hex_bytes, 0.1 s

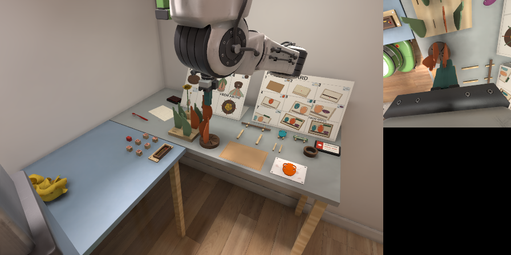R 62 447 891, 0 100 0, 53 0 85, 2. Base. Camera 1452, -2 55 83, 100 4 0

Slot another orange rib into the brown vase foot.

6EA76484C808803814FFF800800800
